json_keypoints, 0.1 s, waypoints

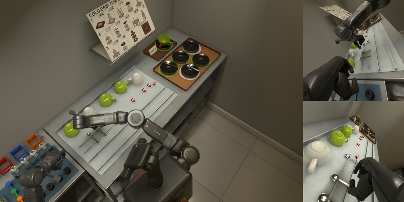R 604 -6 82, 0 0 -100, 13 -99 0, 8, tips 17 30 106, 18 64 108, 6 43 74, -10 40 66, -21 39 60. L 504 272 167, 11 -18 -98, -59 78 -21, 7, tips 17 -31 106, 18 -62 108, 6 -43 74, -10 -40 66, -22 -39 60. Base. Camera -108 196 1284, 43 -39 -81, -67 -75 0
{"right": {"points": [603.7, -5.5, 202.0, 602.0, 8.5, 82.0, 605.7, -19.6, 82.0], "thumb": [17.4, 30.3, 106.2], "index": [18.0, 63.9, 107.7], "middle": [6.4, 43.4, 74.1], "ring": [-9.6, 40.1, 65.8], "little": [-21.3, 39.0, 59.7]}, "left": {"points": [490.3, 294.3, 284.7, 495.8, 282.9, 164.6, 511.4, 262.0, 170.3], "thumb": [17.4, -31.1, 106.3], "index": [18.1, -62.2, 108.3], "middle": [5.8, -43.3, 73.9], "ring": [-10.2, -40.1, 65.6], "little": [-21.6, -39.3, 59.7]}, "base": [0.0, 0.0, 0.000]}

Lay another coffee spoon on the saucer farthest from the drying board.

{"right": {"points": [606.7, -2.2, 166.7, 604.7, 11.0, 46.6, 608.6, -17.1, 46.8], "thumb": [17.5, 30.3, 106.3], "index": [17.1, 63.7, 107.6], "middle": [6.3, 43.3, 73.6], "ring": [-9.7, 40.2, 65.3], "little": [-21.3, 39.3, 59.4]}, "left": {"points": [490.1, 295.2, 284.9, 495.5, 283.8, 164.7, 511.3, 262.7, 170.5], "thumb": [17.5, -30.8, 106.4], "index": [18.0, -62.1, 108.2], "middle": [6.7, -43.5, 73.1], "ring": [-10.2, -40.3, 64.8], "little": [-21.0, -39.1, 59.3]}, "base": [-0.4, 0.7, 0.001]}
